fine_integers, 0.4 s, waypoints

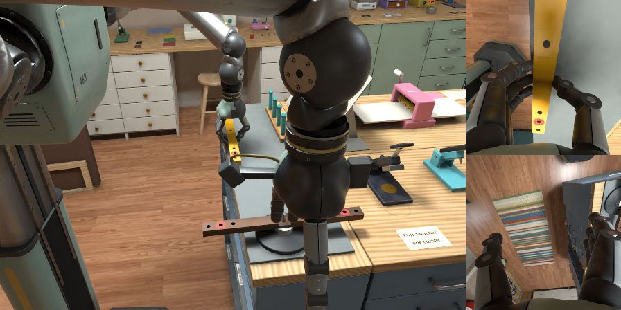R 483 -380 1205, 0 -1 -100, 0 100 -1, 126, tips 0 -75 145, 23 74 147, 0 74 147, -23 74 147. L 403 405 913, -1 0 -100, 100 9 -1, 23, tips 0 20 144, 23 -21 146, 0 -21 147, -23 -21 146. Base. Camera 401 -687 1544, 0 84 -54, 100 -1 -2
48339,-38027,120456,-30,31386,-179,12610,0,-7533,14508,2303,7366,14673,0,7365,14673,-2303,7365,14673,40311,40457,91260,-21198,-23090,66,2350,0,2044,14399,2303,-2070,14629,0,-2075,14653,-2303,-2097,14607,0,0,0

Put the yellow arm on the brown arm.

48301,-38033,120472,-30,31383,-148,12610,0,-7528,14510,2303,7360,14675,0,7360,14675,-2303,7360,14675,42572,33423,95176,-21207,-23109,74,897,0,-1040,12768,2303,-191,13937,0,-102,13878,-2303,-229,13931,8,-4,-2
